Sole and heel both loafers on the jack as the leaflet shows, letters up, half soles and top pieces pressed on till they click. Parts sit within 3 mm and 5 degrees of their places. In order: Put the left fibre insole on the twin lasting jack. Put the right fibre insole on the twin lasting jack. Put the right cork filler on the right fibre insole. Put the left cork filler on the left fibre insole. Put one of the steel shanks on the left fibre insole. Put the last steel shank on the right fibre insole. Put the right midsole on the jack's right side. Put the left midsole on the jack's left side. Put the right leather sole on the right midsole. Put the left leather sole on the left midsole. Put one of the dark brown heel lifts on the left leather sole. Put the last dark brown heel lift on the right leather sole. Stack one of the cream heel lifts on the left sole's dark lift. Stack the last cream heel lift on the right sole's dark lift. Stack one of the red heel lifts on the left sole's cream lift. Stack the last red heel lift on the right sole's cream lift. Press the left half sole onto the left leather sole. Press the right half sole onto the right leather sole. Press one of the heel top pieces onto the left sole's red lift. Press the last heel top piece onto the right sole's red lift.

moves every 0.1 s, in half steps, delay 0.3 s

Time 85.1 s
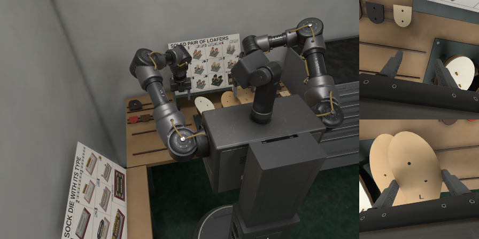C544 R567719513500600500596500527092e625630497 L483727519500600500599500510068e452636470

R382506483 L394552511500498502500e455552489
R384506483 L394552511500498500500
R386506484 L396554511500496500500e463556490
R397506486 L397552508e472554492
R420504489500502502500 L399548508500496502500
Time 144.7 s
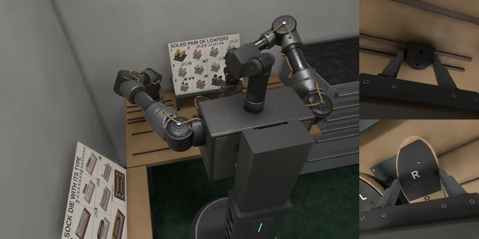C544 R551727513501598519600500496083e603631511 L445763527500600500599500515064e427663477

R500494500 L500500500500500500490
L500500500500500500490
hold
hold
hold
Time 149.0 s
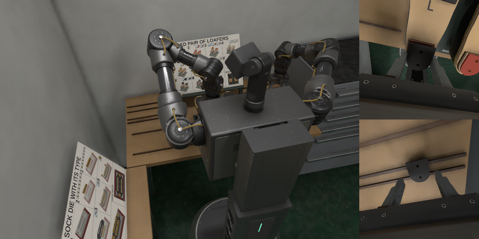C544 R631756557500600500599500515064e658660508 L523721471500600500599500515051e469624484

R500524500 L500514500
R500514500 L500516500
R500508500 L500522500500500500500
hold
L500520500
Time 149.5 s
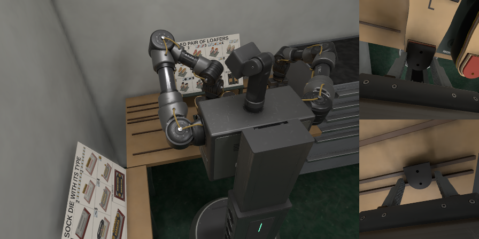C544 R631763557500600500599500515064e657664509 L523723471500600500599500515051e470625485

hold
R498500502500500500460
R498498502500500500460
R500500502500500500460
R500500502500500500490
R500500502500500500490 L500516500
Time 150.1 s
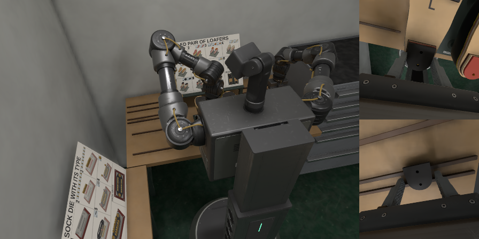C544 R631763557500600500599500515062e657665509 L523724470500600501599500516051e471625485

R498500502500500500490 L500510500
R498500502500500500490 L500504500
L500498500
R500500500 L500494500
hold
hold
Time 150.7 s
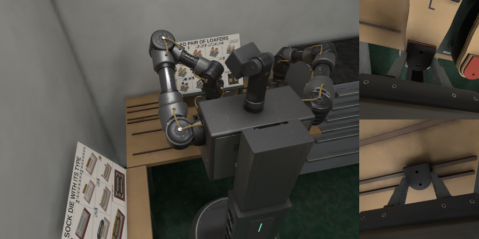C544 R631763557500600501599500515048e657665509 L523724470500600501599500515051e471625485

R500482498 L500496500500500500513
R494462493 L500500500
R476444477
R459442452
R441444435 L500500498
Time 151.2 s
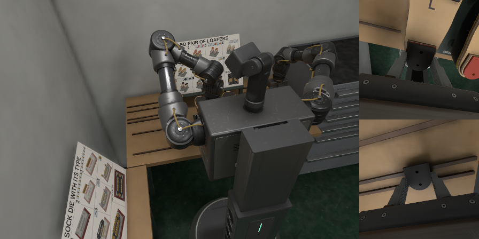C544 R631762557500600501599500515048e657664509 L523724470500600500599500516051e470625485

R432446425 L500496498
R428448422 L496482501
R427450420e484462501 L486468509500500500540
R427450420e472442502 L459466527500500500540
R425448418e464440504 L428474546500500500540
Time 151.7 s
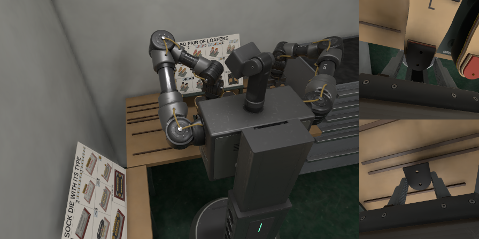C544 R620749546500600501599500515048e661656506 L523723470500600500599500516064e470625485

R425448418 L407484559500500500533
R423450421 L399490563
R428450422 L399494563
R427450420 L401494563e415512459
R425450418 L403492562e427508459
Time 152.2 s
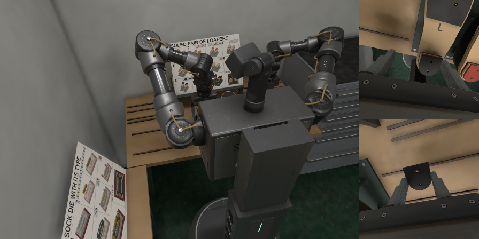C544 R602736526500600501599500515048e655644506 L511717478500600500599500515105e454623479

R423452419498500498500 L409492559e441508464
R422458417 L428494546e457508473
R422466417 L452496531
R423478412 L477498517
R421488411e390468502
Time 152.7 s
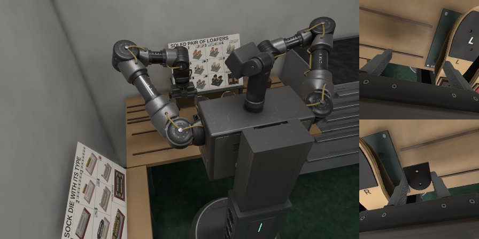C544 R584724506500600501599500515048e641633508 L487715494500600499599500515109e433626469

R421500413e385476501
R426506422e389486496 L500500500
R444508439e415494496
R462508457
R483504479
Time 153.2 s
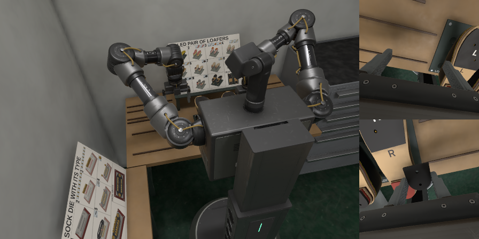C544 R565719485501600501599499515048e615625509 L480714498500600500599500515109e430627467

R494502493
hold
hold
hold
R500504500
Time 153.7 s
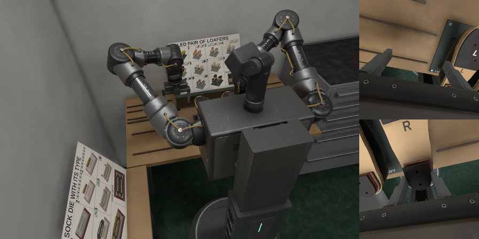C544 R556720476501600500599499515050e601624507 L480715498500600500599500515109e430627467

R502510500
R502512500
R502512500
R500514500
R500514498
R500516502
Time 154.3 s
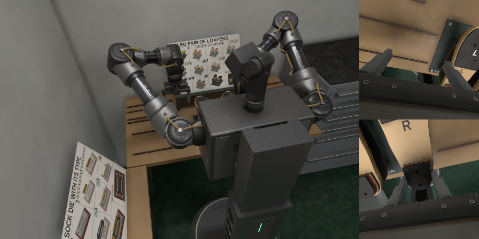C544 R556722476500600500599500515051e601625508 L480715498500600500599500515109e430627467

R500520502
R500522502
R500520502
R500514502
R500508502
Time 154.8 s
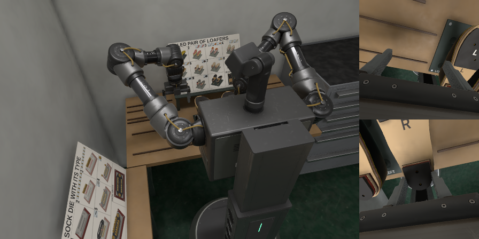C544 R556723476500600501599500515051e600627509 L480714498500600500599500515109e430627467

R500502502
R500496502
R500494502
hold
hold
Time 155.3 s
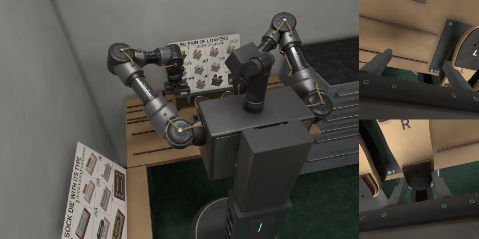C544 R556724476500600501599500515051e600627509 L480715498500600500599500515109e430627467

R500498500500500500513
R500500500
hold
hold
hold
R500498500
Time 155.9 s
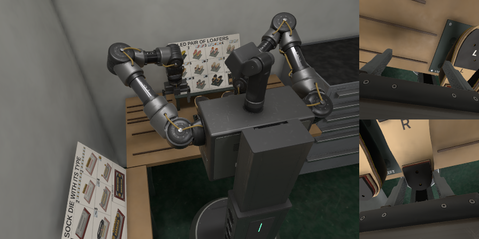C544 R556723476500600500599500515063e600627509 L480714498500600500599500515109e430627467

R503482503
R511466512500500500540
R533466538500500500540
R555476564500500500540
R572484585500500500528e617502501
R575490592e618506495
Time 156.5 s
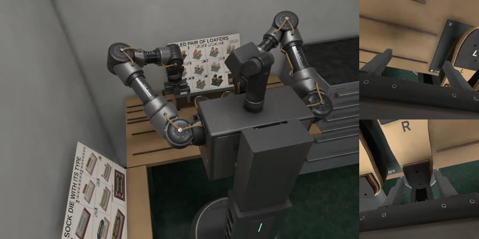C544 R557720477501600500599499515068e603625508 L480715498500600500599500515109e430627467

R576492594
R575492592
R573490588e583496476
R569492583e568488473
R553494566e547492480
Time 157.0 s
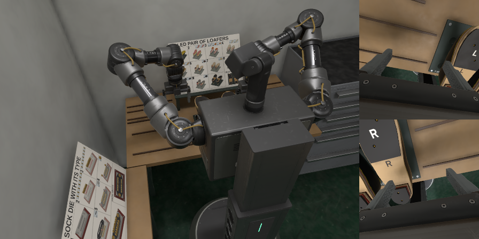C544 R573716496500600500599500515110e629626508 L480715498500600500599500515109e430627467

R537496545
R517498523
hold
R500500500500500500500
hold
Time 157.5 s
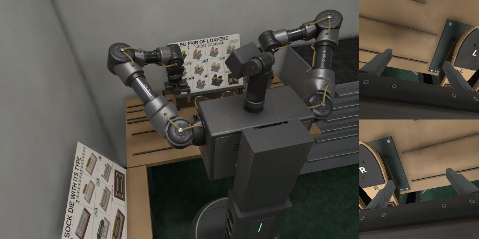C544 R588715514500600500599500516110e645626503 L480715498500600500599500515109e430627467

hold
hold
hold
hold
hold
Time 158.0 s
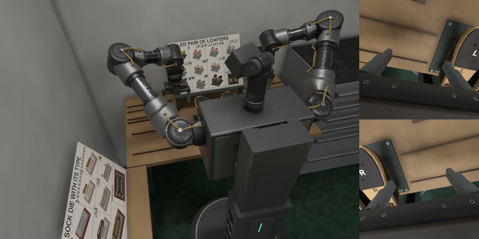C544 R589714515500600500599500516110e646626503 L480715498500600500599500515109e430627467

hold
hold
hold
hold
hold
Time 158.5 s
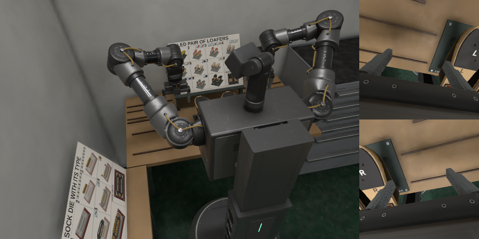C544 R589714515500600500599500515110e646626503 L480715498500600500599500515109e430627467

done
